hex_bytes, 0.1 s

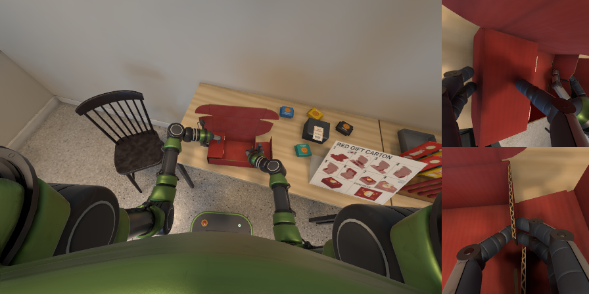R 186 874 415, 6 69 72, 100 0 -8, 0, tips 0 -7 145, 12 8 146, -12 7 146. L -23 796 430, 51 84 22, 86 -50 -7, 54, tips 0 10 145, 12 -63 146, -12 -61 147. Base. Camera 1700, 0 89 45, 100 0 0

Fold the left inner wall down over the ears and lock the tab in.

7FF8047FE800800800FFF8008008008008008008008008007FA7FA8478DD7FE83B94E800800800800800800800800800800800800
